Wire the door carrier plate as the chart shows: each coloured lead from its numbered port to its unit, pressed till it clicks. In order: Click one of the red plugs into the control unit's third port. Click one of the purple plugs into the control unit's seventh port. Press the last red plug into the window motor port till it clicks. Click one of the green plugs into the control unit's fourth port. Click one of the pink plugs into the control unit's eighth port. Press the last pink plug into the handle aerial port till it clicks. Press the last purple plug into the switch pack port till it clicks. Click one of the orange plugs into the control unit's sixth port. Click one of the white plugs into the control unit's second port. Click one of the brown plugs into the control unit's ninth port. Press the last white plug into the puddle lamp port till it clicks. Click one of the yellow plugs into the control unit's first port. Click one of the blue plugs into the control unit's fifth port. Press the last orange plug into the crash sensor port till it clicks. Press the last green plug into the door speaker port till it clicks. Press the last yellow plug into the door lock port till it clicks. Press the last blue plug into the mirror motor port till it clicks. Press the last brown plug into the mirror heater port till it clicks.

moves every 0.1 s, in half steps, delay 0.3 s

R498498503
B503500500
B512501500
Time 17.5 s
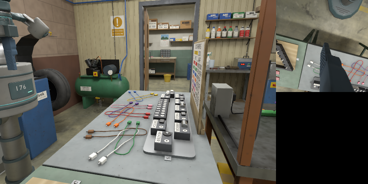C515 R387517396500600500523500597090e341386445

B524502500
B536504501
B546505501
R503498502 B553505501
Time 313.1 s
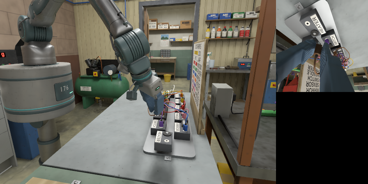C515 R517559390534584543437487577015e443443408

R508532503
R501516506
hold
hold
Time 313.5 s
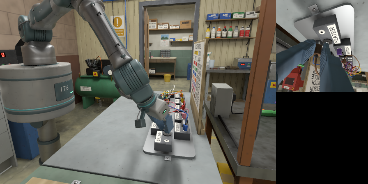C515 R523571386543579543435494576015e444455405

hold
hold
hold
R499498504
hold
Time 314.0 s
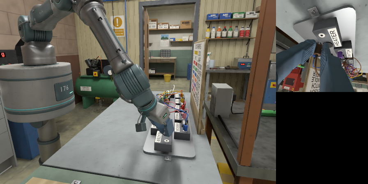C515 R523573387543579543435494576015e444456405

R499496504
hold
hold
R494506505
R491516506
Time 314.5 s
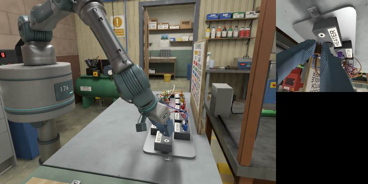C515 R524573387543579543435494576015e445456405

R492520504
R496516502498502499500
R496514502
R496516505
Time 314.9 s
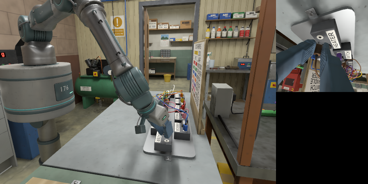C515 R523576387543579543435494576015e445458405

R498516503
R498520506
R500522507
R500524507
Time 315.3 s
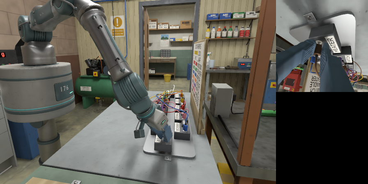C515 R522579387544579542435495576015e445460405

R500518507
hold
R499506504
R498494503
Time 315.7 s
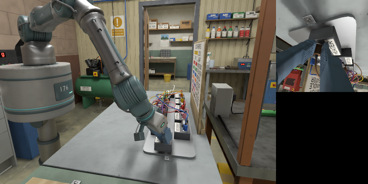C515 R522581387544579542436495576015e445462405

R498492503
hold
hold
R498492503500500500510
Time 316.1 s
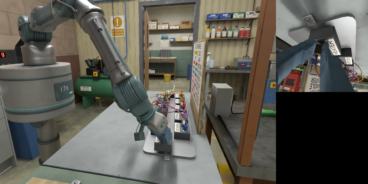C515 R523581387543580542436495576015e445461405

R498492503500500500506
hold
R499496502
R497496500
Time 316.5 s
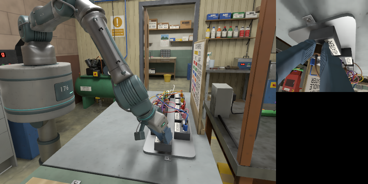C515 R523580388543580542436494576021e445461405

R494490498
R488476493
R479458487
R476446495501508506500
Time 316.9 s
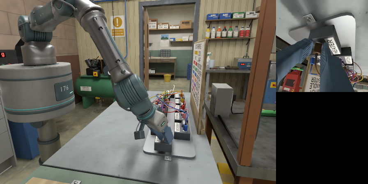C515 R522579387543580542436495576021e445460405

R478438514502522511500
R487438545501536518503
R497446579500550524500
R505456605496560526500
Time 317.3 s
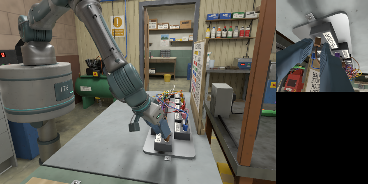C515 R518570386544581539442492581021e442448406

R507464616492564524500
R506470618489564519500
R504476617485564514500
R506480618484562505500
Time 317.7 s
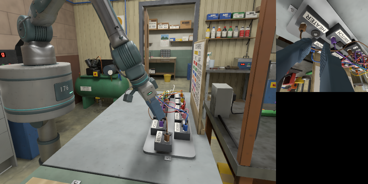C515 R519560406541589519482487598024e445426424

R507482619481558496500
R505488612480552490500
R506492601483544485500
R508496590487538481500
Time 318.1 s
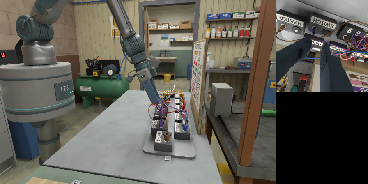C515 R521556430539591490528499596024e449415450

R509500586489536477500
R509506583488534476500
R506506566488526479500
R504506545492516484500
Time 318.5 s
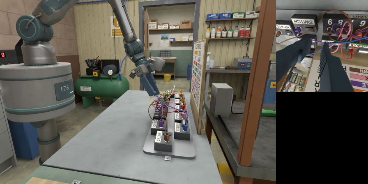C515 R523556450544584468556503583024e453416472

R500502520497506490500
hold
R497496498
hold
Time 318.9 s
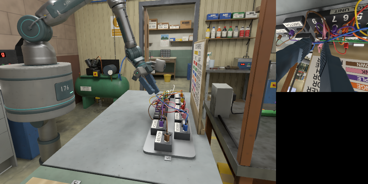C515 R524557461547576456567500574024e455421484

hold
hold
hold
R498498493
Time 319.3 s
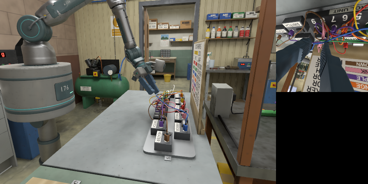C515 R524557461548576457567500574024e455421484

hold
hold
hold
R500496517
R506496539497500500500
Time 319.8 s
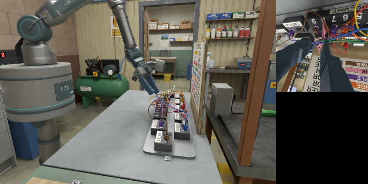C515 R524557461548576457567500574024e455421484

R514496572496498499500
R520496599494496498500
R522496623496496499500
R525496635496498499500
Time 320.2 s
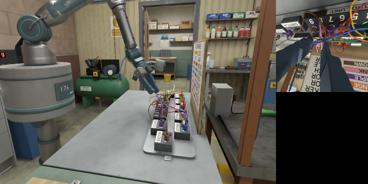C515 R525557466548576456567501574025e455423490

R527494636498500499500
R527496633503502500500
R525496622507502500500
R519498606507502500500
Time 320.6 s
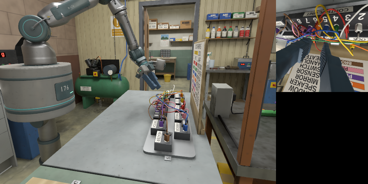C515 R531557493549574454566504575024e453429507

R512500575506502499500
R507502548
R503498520503500500500
hold
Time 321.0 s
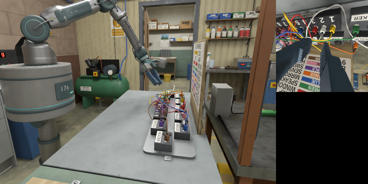C515 R536557517547576455567502574024e451436518

hold
hold
R488492489501500498508
R475486477500500500525
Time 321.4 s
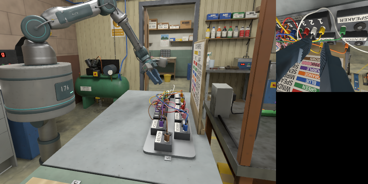C515 R537557522547576456568501574024e451437519

R455478457500500500500
R440474444500500500538
R429478434
R429486434500500500506
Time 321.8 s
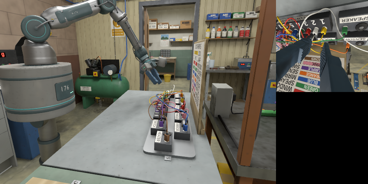C515 R534556519547576456568500574034e449431517

R444492447
R462494465
R480496483
hold
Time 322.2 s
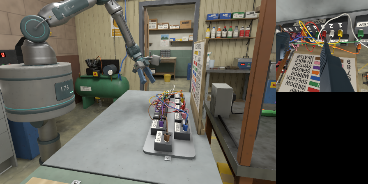C515 R520552506548576457567500574070e446421512

R497498498
hold
hold
hold
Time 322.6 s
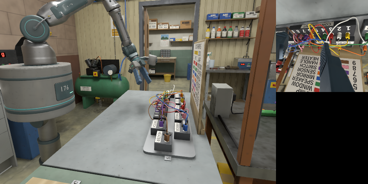C515 R517552503548576457567500574070e445419511

hold
hold
hold
hold
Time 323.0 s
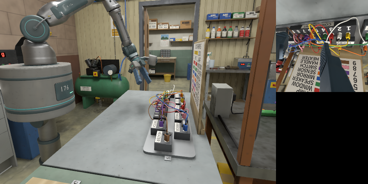C515 R517552503548576456567500574070e445419511

hold
hold
hold
hold
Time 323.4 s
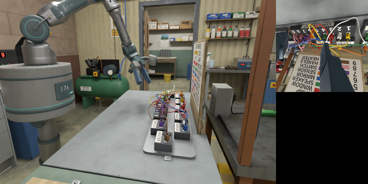C515 R517552503548576456567500574070e445419511

done
